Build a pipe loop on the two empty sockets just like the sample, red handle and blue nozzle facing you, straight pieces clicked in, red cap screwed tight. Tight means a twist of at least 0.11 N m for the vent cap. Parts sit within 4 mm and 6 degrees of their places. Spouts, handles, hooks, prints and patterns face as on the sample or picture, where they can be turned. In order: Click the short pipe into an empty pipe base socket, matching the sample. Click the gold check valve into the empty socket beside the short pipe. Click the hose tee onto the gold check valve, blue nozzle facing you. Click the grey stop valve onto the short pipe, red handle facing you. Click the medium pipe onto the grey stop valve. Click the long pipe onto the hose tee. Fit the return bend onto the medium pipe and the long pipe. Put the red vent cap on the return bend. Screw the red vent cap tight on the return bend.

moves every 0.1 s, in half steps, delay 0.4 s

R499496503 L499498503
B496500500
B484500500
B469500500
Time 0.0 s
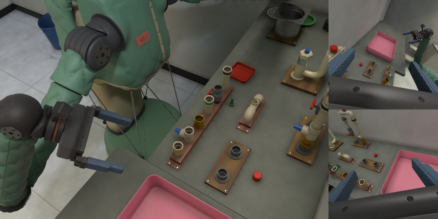C550 R470628336589546494496496400110e358710349 L578592428456527414410482540110e624667561

B456500500
B446500500
B440500500
L504500500 B440500500
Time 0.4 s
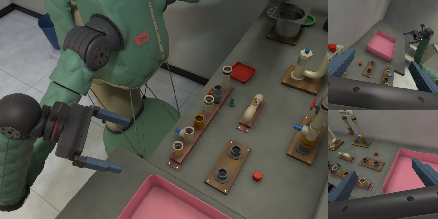C550 R467628338588547494496496400110e355710350 L576593429456527414410481540110e621667562

B444500499
B452500499
B464500500
B480500500
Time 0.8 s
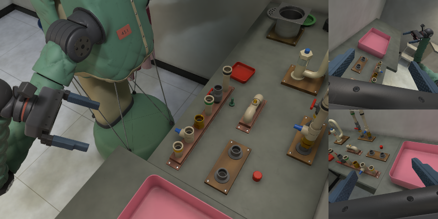C550 R450628350589546494496496400110e338710362 L558592442456527414410482540110e604666574

hold
hold
hold
hold
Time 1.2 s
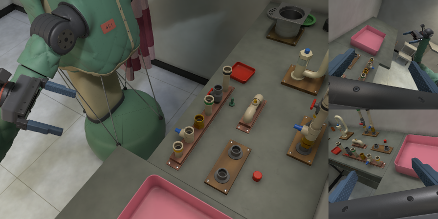C550 R432627361589546494496496400110e321710373 L541592453456527414410482540110e588667585

hold
hold
hold
hold
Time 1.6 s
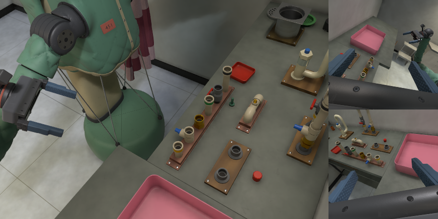C550 R433628361588546494496496400110e319710374 L541593453456527414410481540110e586667586

L499498503
hold
R500496504
R503496505
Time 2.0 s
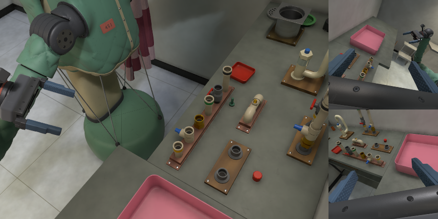C550 R432628361589546494496496400110e320710374 L540592453456527414410482540110e586667586

R506496504e506498495
R507496505502500499500e511500495
R509496504e513500494
R510496506502498499500e508496494
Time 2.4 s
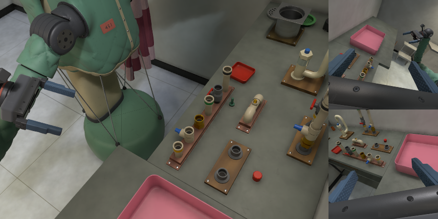C550 R432628361589546494496496400110e320710374 L540592453456527414410482540110e586667586

R512496505e510494493
R514496506503498501500e511494490
R517494507e514494488
R520494508e516496487
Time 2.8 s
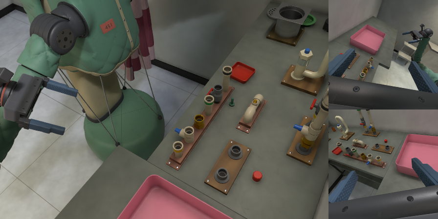C550 R434628362589546495496497400110e321710373 L541592453456527414410482540110e586667586

R520494508502498499500e517496489
R520494508e517496489
R520494508504498500500e521496487
R523494511e521494485
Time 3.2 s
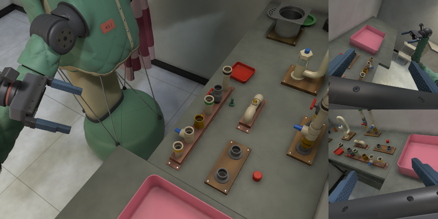C550 R437627362589546496497498400110e324709371 L540592453456527414410482540110e586667586

R526494512503498501500e521492485
R528492511503498501500e523490484
R528492511e521490485
R529492512503498501500e525492483
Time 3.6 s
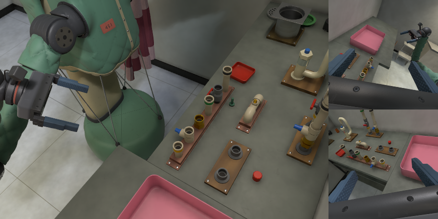C550 R442627363589546499498501400110e328708369 L540592453456527414410482540110e586667586

R530490514503498501500e527490482
R532490515504498500500e528488484
R533492517e528488484
R533490517503498501500e531486482
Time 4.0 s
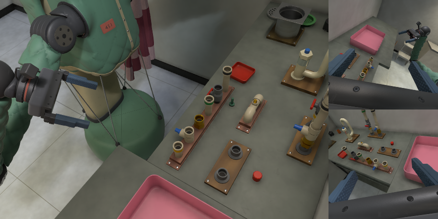C550 R447626365588547500499502400110e332706366 L540592453456527414410482540110e586667586

R533490517504498503500e530484480
R533488517e531480482
R534490519503500501500e529482483
R535488520503500501500e531480482
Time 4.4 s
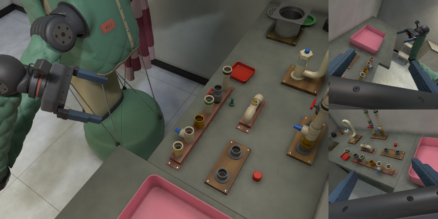C550 R455625368588547503500505400110e338704362 L540592453456527414410482540110e586667586

R535488520502500504500e535478480
R535488520502498504500e531476482
R536488522e529476483
R536488522501500502500e531476482
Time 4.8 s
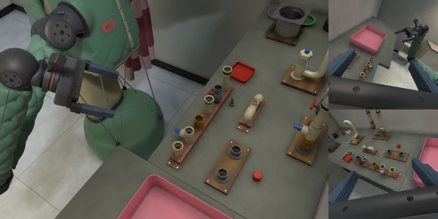C550 R462623371587549504501508400110e343700358 L540592453456527414410482540110e586667586

R536488522502502504500e533474481
R536488522502500504500
R533488521502500504500
R531488522502502504500
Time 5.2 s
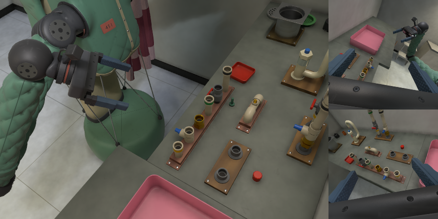C550 R469622374586551506502509400110e349695354 L540592453456527414410482540110e586667586

R531488522500502504500e526468485
R531490522500502504500e527466486
R530488520500502504500e527466486
R530490520500504504500e529466487
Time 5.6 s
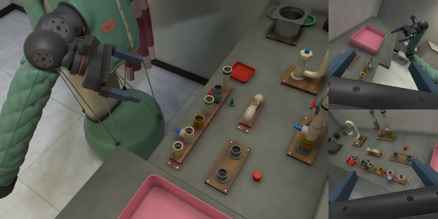C550 R476620378585553506501510401110e355688351 L540592453456527414410482540110e586667586

R529490521500504504500e528466488
R526490520499504503500e520466490
R525490519497504504500e520464490
R526490516498506505500e521462489
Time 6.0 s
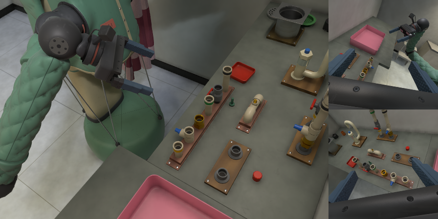C550 R484618382583556504498510401110e360680348 L540592453456527414410482540110e586667586

R524492517500506504500e521464492
R523492515499506503500e517464494
R521492514497506504500e514466493
R520492512497506504500e515462495
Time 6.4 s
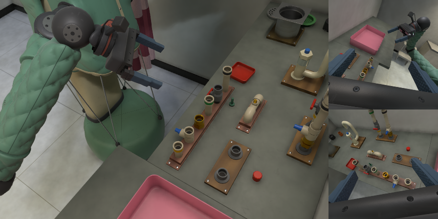C550 R490617385581559501495509401110e364672345 L540592453456527414410482540110e586667586

R519492511498508505500e513460494
R518494509498508505500e513460495
R517494507497508504500e512464496
R515492504499508503500e505464497
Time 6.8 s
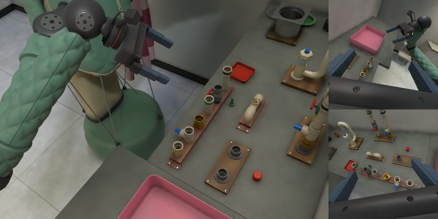C550 R495616388579561497490508401110e366663344 L540592453456527414410482540110e586667586

R513494503499510503500e505464497
R510494502497510504500e504464500 Le499504498
R510496502496510502500e500464500
R508496498496510502500e501464502
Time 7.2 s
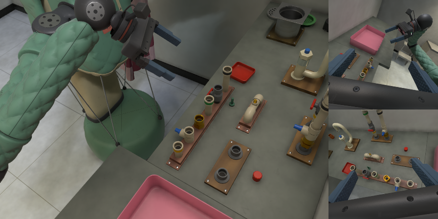C550 R499616389576564492484507402110e368654343 L541592453456527414410482540110e586666586

R507494496499510503500e503468501
R506494495499510503500e501466502
R504496496498510501500e502468504
R504494494496510502500e499468503
